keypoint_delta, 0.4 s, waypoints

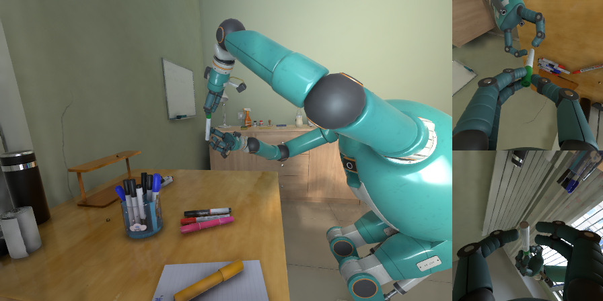R -68 108 741, -74 -28 -61, 42 52 -74, 23, tips 0 -22 130, 12 19 130, -12 18 131. L -55 5 684, -32 74 59, -31 51 -80, 6, tips 0 13 145, 12 -10 146, -12 -11 147. Camera 303, -1 21 98, 100 5 0

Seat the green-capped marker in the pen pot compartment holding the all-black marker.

R521500518493490514508510486t500491500i500510500m500511500 L470480454486512465470520459t500490496i500507497m500508496
